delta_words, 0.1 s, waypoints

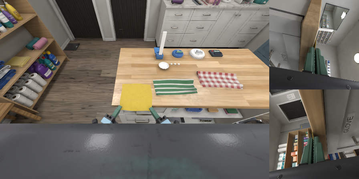R 98 528 213, -50 1 86, 1 100 0, 2. L -88 525 222, 49 0 87, 0 -100 0, 2. Base. Head 0 56. Camera 1379, 0 83 56, 100 0 0

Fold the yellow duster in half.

R up 13 away 7 tipnear 11 close 2 L up 13 away 6 tipnear 11 close 2 B500500500 E501500
